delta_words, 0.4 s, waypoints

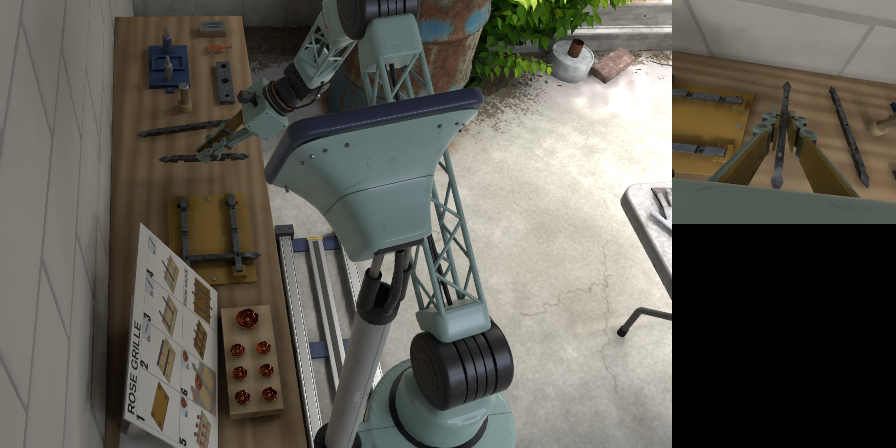R -180 1364 1334, -70 71 -10, -15 -2 99, 13. Base. Camera 2185, 9 77 63, 99 -11 0

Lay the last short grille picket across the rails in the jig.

R right 18 up 3 near 102 tipnear 1 ccw 1 close 13 B500500500
